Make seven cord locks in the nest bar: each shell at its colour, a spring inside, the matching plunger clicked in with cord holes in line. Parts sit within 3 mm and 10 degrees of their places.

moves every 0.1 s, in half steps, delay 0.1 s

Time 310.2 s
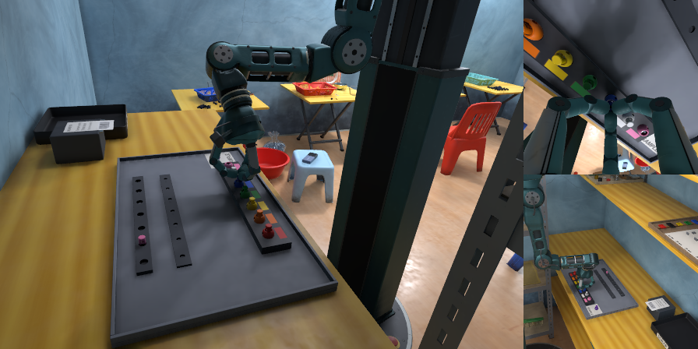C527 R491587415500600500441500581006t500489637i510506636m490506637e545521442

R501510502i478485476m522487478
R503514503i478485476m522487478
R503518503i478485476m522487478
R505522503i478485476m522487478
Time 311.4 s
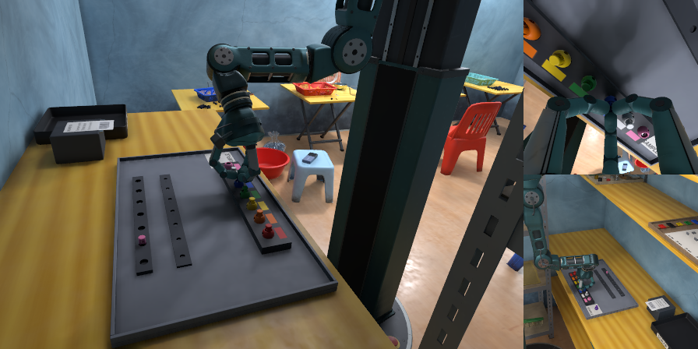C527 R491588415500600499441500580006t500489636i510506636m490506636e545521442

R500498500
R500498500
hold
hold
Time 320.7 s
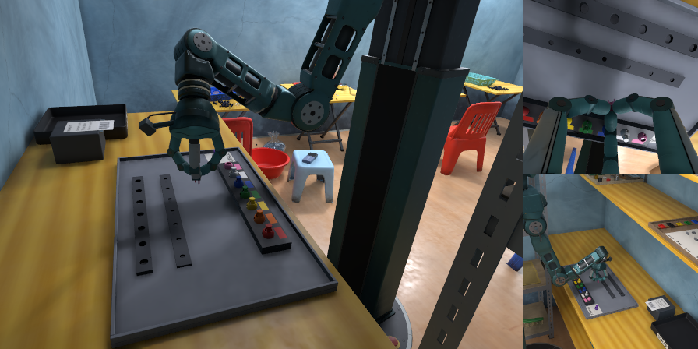C527 R474581409500600500503500600006t500490637i511506637m491505637e534554441

R543502595502566499500
R535504579502554499500
R526506559502540499500
R514508535503524501500
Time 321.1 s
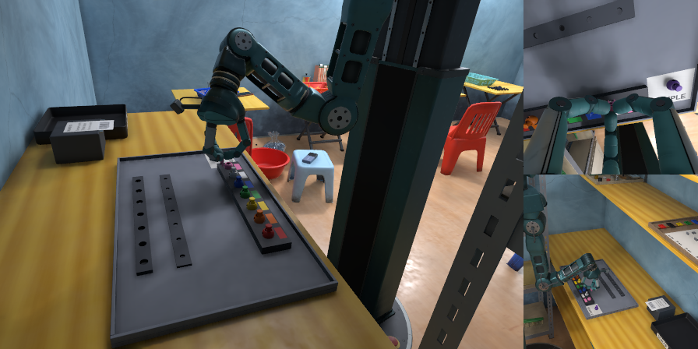C527 R483581428500600499546501589006t500490637i511506637m491505637e549556444

R506506517503512501500
R502504506
hold
hold
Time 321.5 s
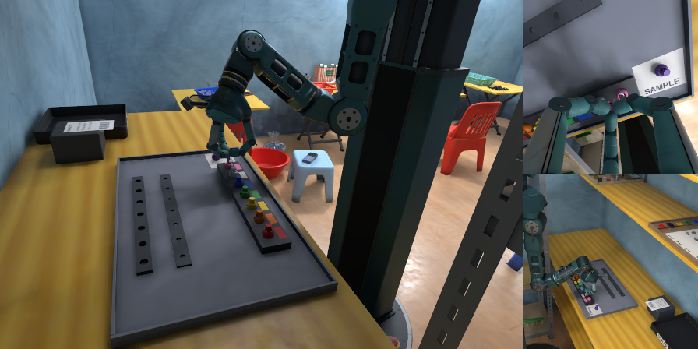C527 R484582432500600500554500584006t500490637i511506637m491505637e551556444

hold
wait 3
R499500504
R499502511
R499504517
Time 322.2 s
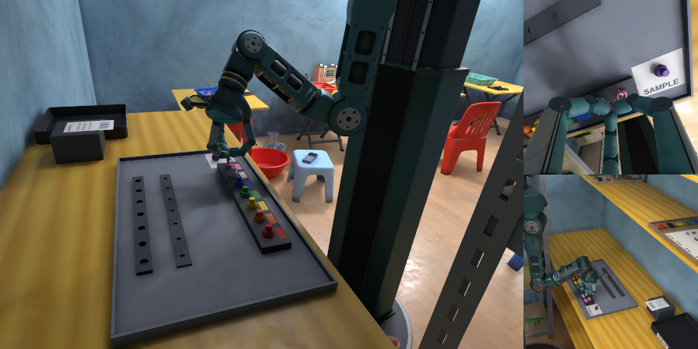C527 R484582433500600500554500584006t500490637i511506637m491505637e551556444

R501504521498500501500
R500506519
R500508513
R499508504
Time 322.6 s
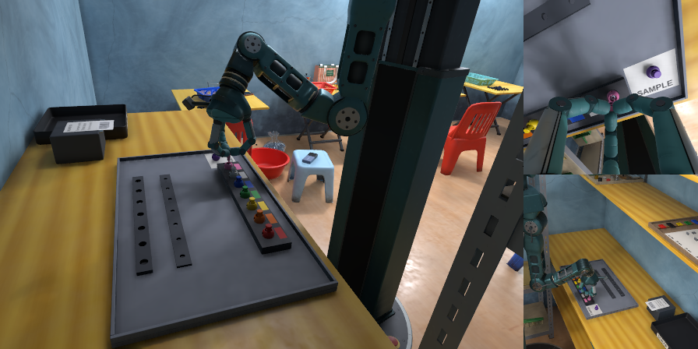C527 R484584436500600499554501584006t500490637i511506637m491505637e552556444

R500506500
R500506500
R500508500
R500508500
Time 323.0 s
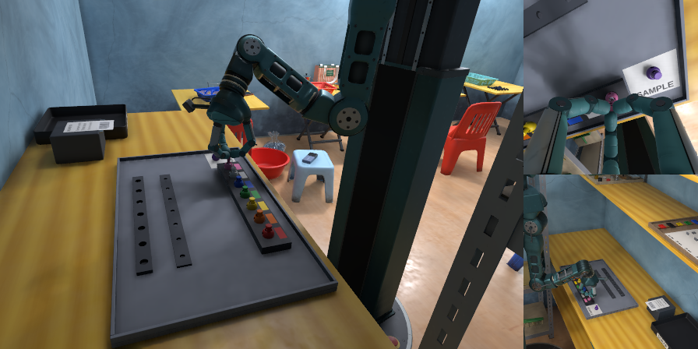C527 R484585436500600499554501584006t500490637i511506637m491505637e552556444

R500508500
R500506500
R500506500i476487475m524487475
hold
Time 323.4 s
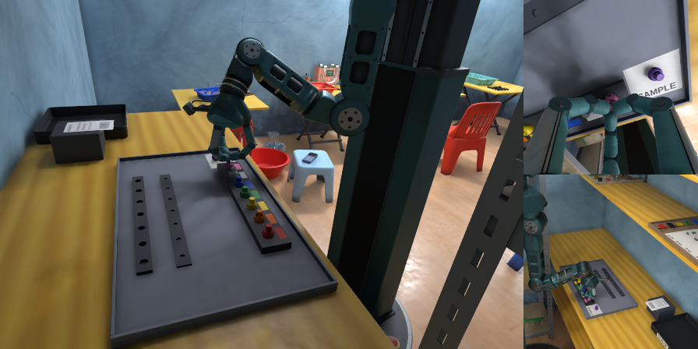C527 R484587436500600499554501584006t500490637i511506637m491505637e553556444

hold
Ri476487475m524487475
Ri476487475m524487475
Ri476487475m524487475
Ri476487475m524487475
Ri476487475m524487475
Ri476487475m524488475
Ri476487475m524488475
R500502500i476487475m524488475
Ri476487475m524488475
R500506500i476487475m524488476
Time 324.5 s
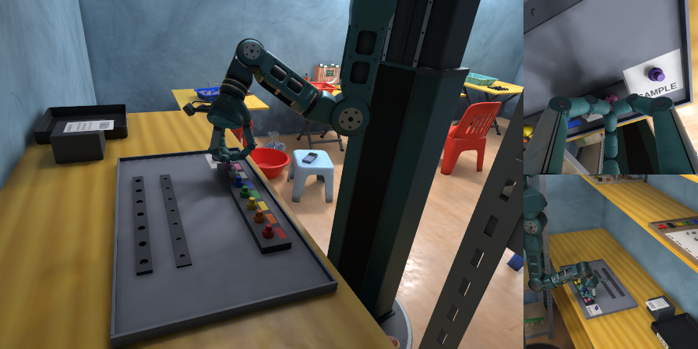C527 R484587436500600499554501584006t500490637i511506637m491505637e553556444

R501508502i476487475m524488476
R503510501i476487475m524488476
R503516501i476487475m524488476
R503520501i476487475m524488476
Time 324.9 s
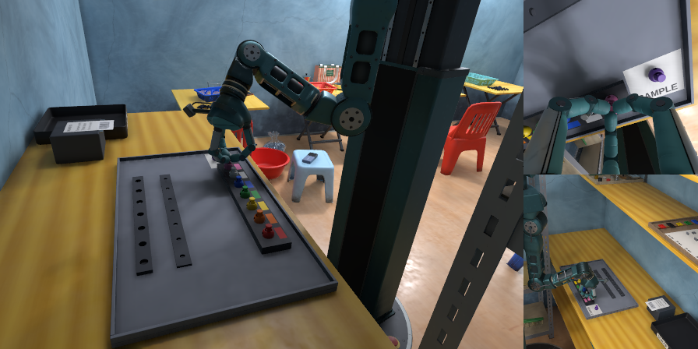C527 R484588437499600499553501585006t500490637i511506637m491505637e554556444

R504524501
R504524501i476486477
R504526501501502496500
hold
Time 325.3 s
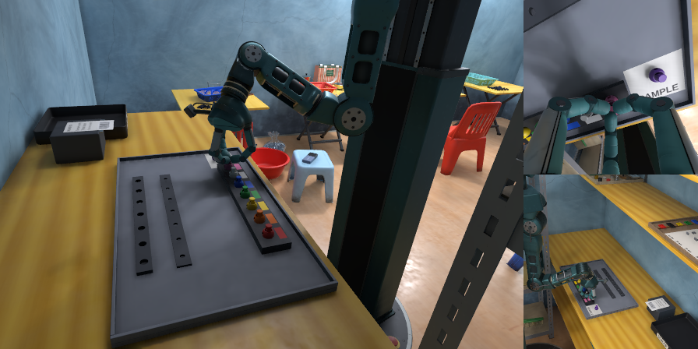C527 R484588437498600499554502584006t500490636i511506636m490506636e554556444

R503524501
R503518501
R502512499
R500506500
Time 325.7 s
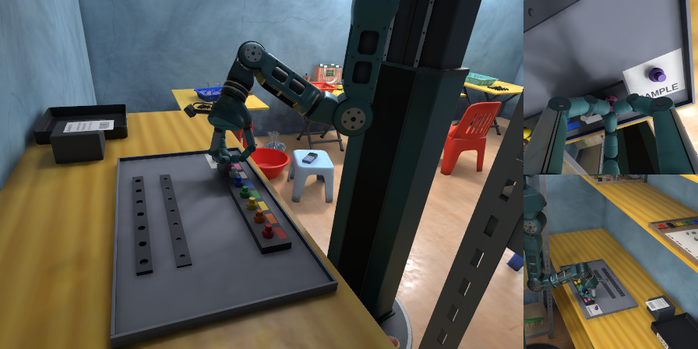C527 R484588437499600499554501584006t500490636i511506636m490506636e554556444

R500502500
R500500500
R500498500
hold
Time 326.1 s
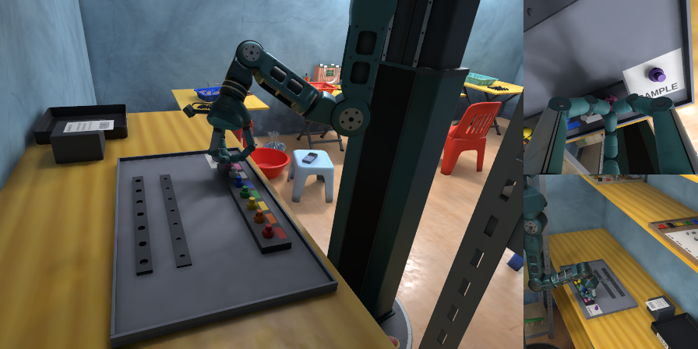C527 R484588437500600499554501584006t500490637i511506637m491505637e553556444

hold
hold
Rt500510493i486492489m514492489
Rt500500499i499500500m501500500
Rt500499500i501500500m499500500
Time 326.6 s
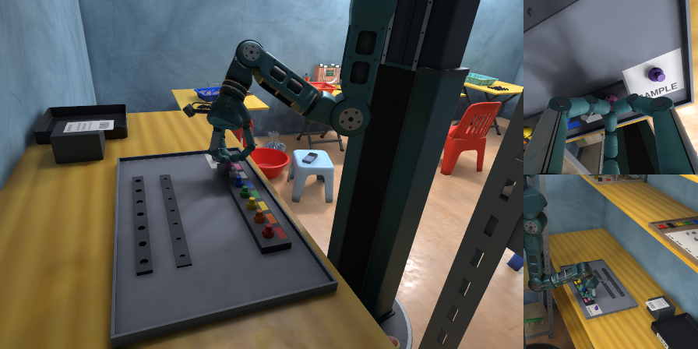C527 R484588437500600499554501584006t500490637i511506637m491505637e553556444

Rt500498500i502501500m498501500
Rt500497500i502501500m497501500
Rt500495500i503502500m496502500
Rt500497500
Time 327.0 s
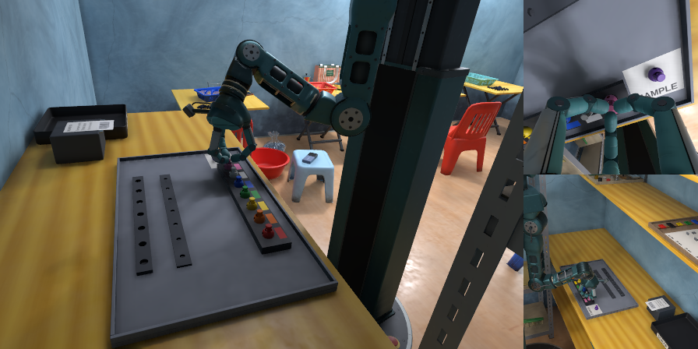C527 R484588437500600499554501584011t500486637i512507637m488507637e553556444

Ri501501499
hold
hold
R501496497
R501490497500498500500m500500499
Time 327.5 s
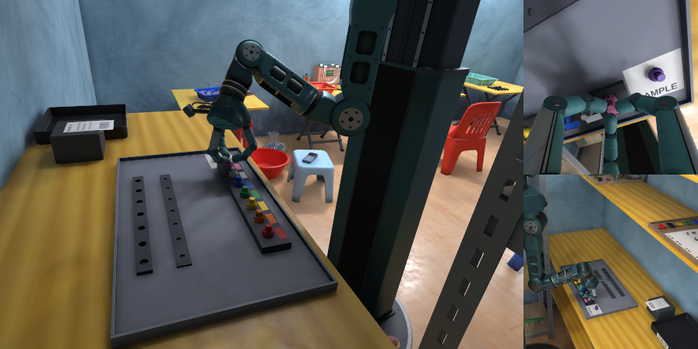C527 R484587436500600499554501584014t500485637i514508636m486508637e553556444

R507472489500494500500t500495499i504502500m496502499
R517450475500490500500t500489499i509505500m491505499
R530436456500484500500t500484500i513508500m486508500
R540436442502476499500t500484505i516509507m484509507
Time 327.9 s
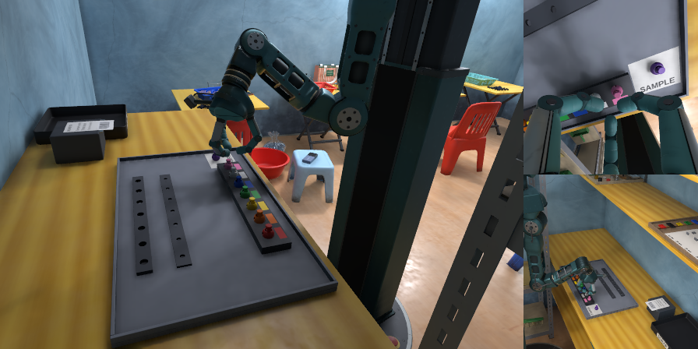C527 R487578431500600500548501588032t500475636i521512636m479512636e551556444

R542452437502474499500t500488507i513507508m487507508
R540474442499476498500t500493506
R532490456499482498500m497502503
R519496475499490498500
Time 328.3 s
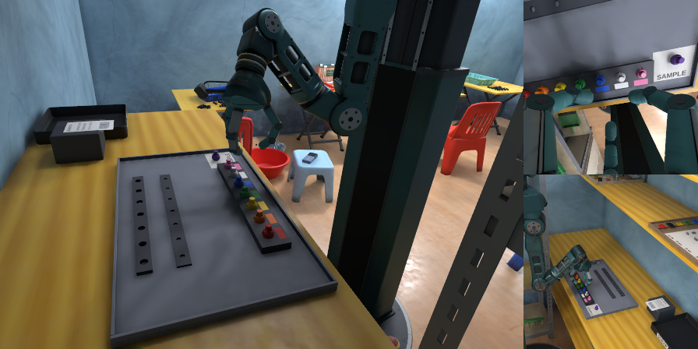C527 R496571419500600501532499595059t500463643i533519644m467519644e551556444

R507500489
hold
hold
Rt500499501
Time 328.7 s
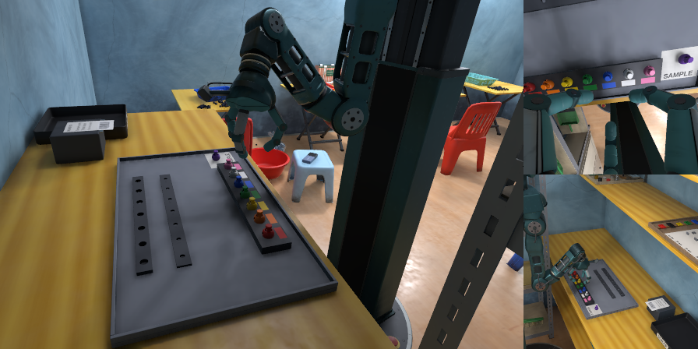C527 R497571418500600501531499595059t500463643i533519644m467519644e551556444

hold
Rt500499501
hold
hold
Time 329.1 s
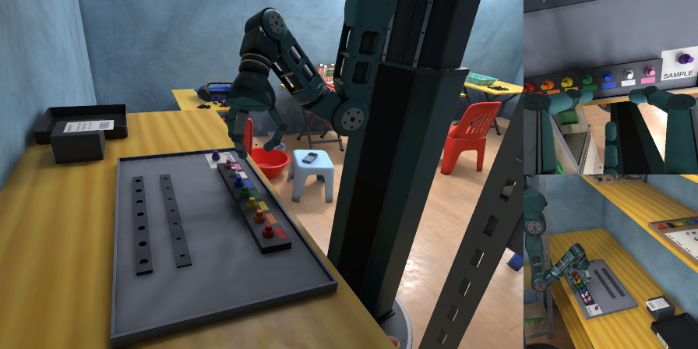C527 R497571418500600500531500595060t500462645i533519644m467519644e551556444

hold
hold
hold
hold
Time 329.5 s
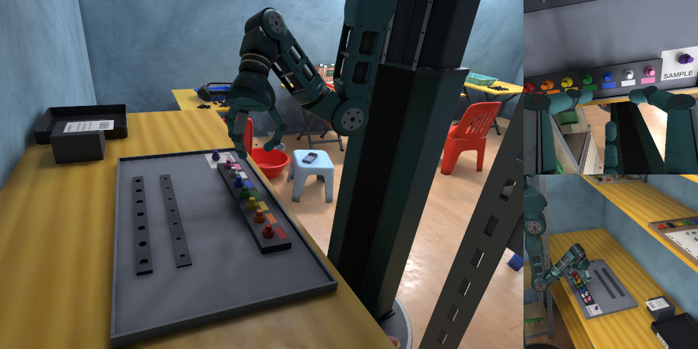C527 R497571418500600500531500595060t500462645i533519644m467519644e551556444

done
